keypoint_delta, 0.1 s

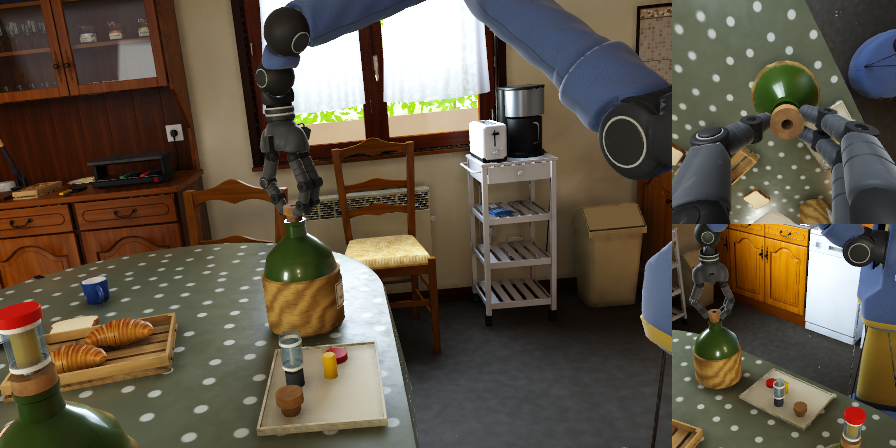R -119 251 1155, 0 100 1, 79 0 -62, 31, tips 0 -26 176, 15 28 177, -15 28 177. Camera 518, -3 25 97, 100 10 0

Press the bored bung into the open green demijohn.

R500504500512500491488500509t500533485i500473490m500472489
